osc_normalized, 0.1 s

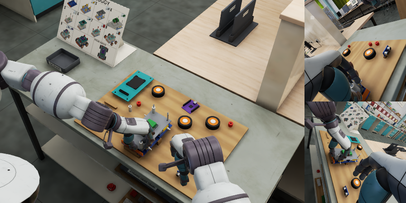R 633 -250 990, 0 0 -100, 71 70 0, 85, tips 21 6 153, 34 110 155, 9 111 155. L 695 -31 856, 12 -1 -99, -85 51 -11, 20, tips 21 -38 153, 34 -78 155, 9 -78 154. Base. Camera 111 -545 1905, 54 42 -72, 61 -79 0

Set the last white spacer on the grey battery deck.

[0.000, 0.000, 0.000, 0.000, 0.000, 0.000, -0.42, 0.000, 0.000, 0.000, 0.000, 0.000, 0.000, 0.000, 0.000, 0.000, 0.000, 0.000, 0.009, 0.000, 0.000, 0.000, 0.66, 0.000, 0.000, 0.000, 0.000, 0.000, 0.000, 0.000, 0.000, 0.000, 0.000, 0.000, 0.000]
